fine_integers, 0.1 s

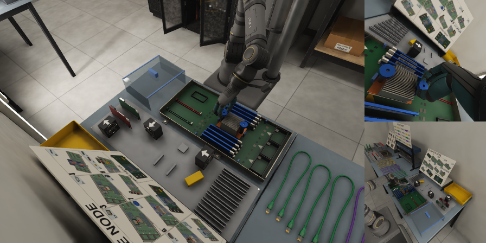R 387 144 79, 0 1 -100, 94 -35 0, 17, tips 12 25 104, 18 55 105, 3 55 104. Base. Camera 823 341 684, -42 -40 -81, -63 77 -5
38656,14402,7858,-25712,-17904,-128,1749,1237,2486,10416,1830,5537,10500,310,5452,10450,0,0,0

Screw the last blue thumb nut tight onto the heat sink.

38583,14454,7820,-25699,-17890,-78,1655,1252,2381,10420,1823,5658,10512,295,5554,10452,-8,-2,1
